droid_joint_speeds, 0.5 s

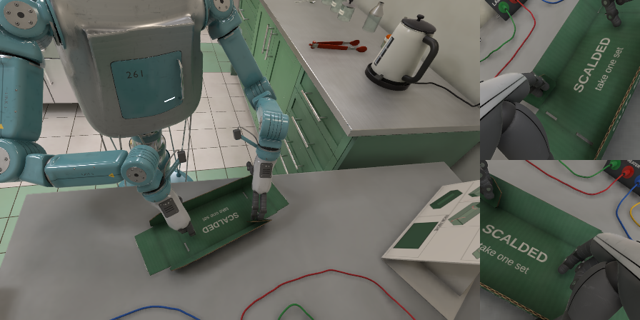R joints 48 28 -57 103 37 -78 69, 483 -66 27, -23 33 -92, 96 -6 -26, 46, tips 15 6 121, 17 89 125, 6 44 73. L joints 41 22 -33 97 38 -89 13, 502 138 38, -25 3 -97, -87 43 24, 96, tips 16 36 106, 21 -130 107, 4 -130 108. Torso joints 307. Base. Camera 824 -227 695, -50 46 -74, 55 82 14

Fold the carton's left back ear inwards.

[0.00, 0.00, 0.00, 0.00, 0.00, 0.00, 0.00, 0.53, 0.000, 0.000, 0.000, 0.000, 0.000, 0.000, 0.000, 0.000, 0.000, -0.03, 0.02, 0.08, 0.24, -0.04, -0.07, 0.21, 0.00, 0.000, 0.000, 0.000, 0.000, 0.000, 0.000, 0.000, 0.000, 0.000, 0.000, 0.000, 0.000, 0.000]
